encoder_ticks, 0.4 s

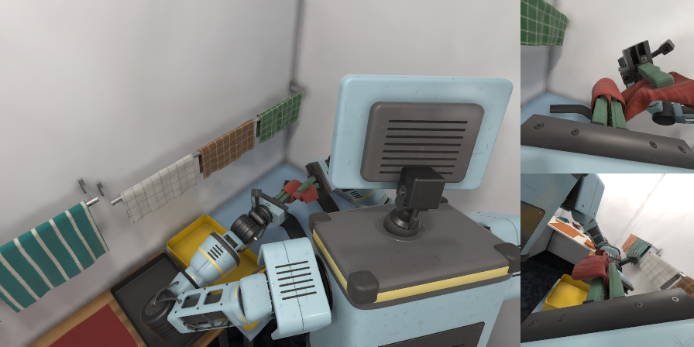R joints 64 3 -36 94 115 -79 80, 371 103 359, -55 84 -1, 57 38 73, 8. L joints 34 61 -32 138 -133 12 -159, 423 127 306, 59 -81 -1, -80 -58 13, 4. Torso joints 463. Base. Camera -265 391 1099, 70 -17 -70, -21 -98 2
2772,2086,1633,3116,3356,1152,2959,8,2439,2742,1689,3620,538,2188,238,4,463,0,0,2048

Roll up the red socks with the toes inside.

2816,2077,1616,3056,3382,1154,3101,9,2439,2742,1688,3620,538,2188,238,4,463,0,0,2048
